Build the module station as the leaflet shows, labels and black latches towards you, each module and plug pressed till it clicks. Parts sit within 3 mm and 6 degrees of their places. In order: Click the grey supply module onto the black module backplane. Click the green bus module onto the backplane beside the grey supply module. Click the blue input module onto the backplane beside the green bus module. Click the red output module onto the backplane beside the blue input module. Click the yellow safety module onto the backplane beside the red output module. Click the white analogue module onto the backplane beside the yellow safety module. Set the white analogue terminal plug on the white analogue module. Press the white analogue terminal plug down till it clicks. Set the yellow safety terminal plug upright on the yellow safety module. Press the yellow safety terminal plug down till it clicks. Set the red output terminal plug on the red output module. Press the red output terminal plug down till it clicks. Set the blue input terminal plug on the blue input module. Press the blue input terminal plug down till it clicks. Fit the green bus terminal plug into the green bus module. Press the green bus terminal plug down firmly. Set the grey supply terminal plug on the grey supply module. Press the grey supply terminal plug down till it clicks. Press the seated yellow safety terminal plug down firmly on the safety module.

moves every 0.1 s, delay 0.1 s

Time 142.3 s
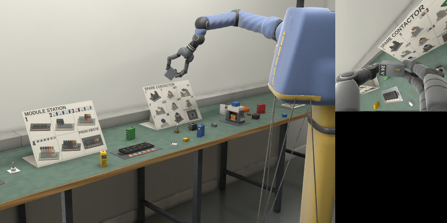C514 R505614949439579509579558518051t500464676i515537678m485537678e616531999

R482499461507483501500
R483499461508483501500
R483500461508484501500
R482501461508484501500
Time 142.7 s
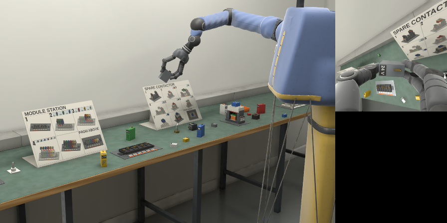C514 R496615933437578503571555545051t500464676i515537678m485537678e602530999

R482501460508483501500e472498482
R483501461508483501500e474497482
R483501461508484502500e475500482
R483502461509484502500e474503481
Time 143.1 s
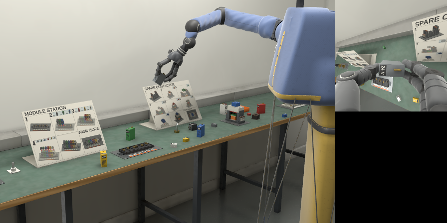C514 R488617916436577498556548568051t500464676i515537678m485537678e588528999

R482503462509484502500e474504480
R483505461508484502500e476503480
R483505462509484502500e477501479
R483504462509484502500
